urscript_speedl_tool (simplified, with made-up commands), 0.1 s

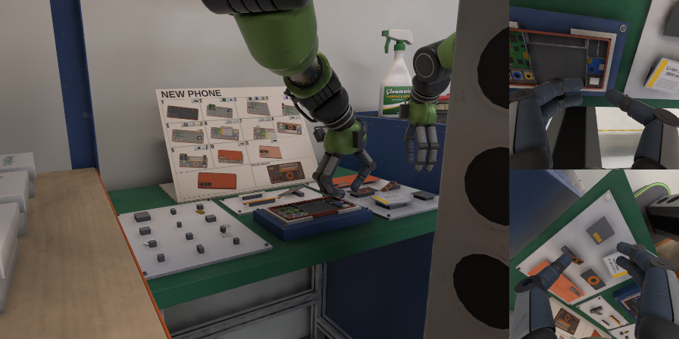R 375 184 844, 0 100 0, -5 0 -100, 65, tips 0 -42 146, 12 40 147, -12 40 147. L 181 222 715, 6 100 3, 89 -7 46, 28, tips 0 23 129, 12 -22 131, -12 -22 130. Base. Camera 271, 0 23 97, 100 2 0

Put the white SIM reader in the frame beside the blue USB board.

right: speedl(in_tool([0.000, 0.000, 0.000, 0.00, 0.00, 0.00]), a=5)
right: rq_move(123)
right: set_thumb([0.000, 0.000, 0.000])
right: set_index([0.000, 0.000, 0.000])
right: set_middle([0.000, 0.000, 0.000])
left: speedl(in_tool([0.003, 0.001, -0.005, 0.00, 0.00, 0.00]), a=5)
left: rq_move(200)
left: set_thumb([0.000, 0.000, 0.000])
left: set_index([0.000, 0.000, 0.000])
left: set_middle([0.000, 0.000, 0.000])
set_base([0.000, 0.000, 0.00])
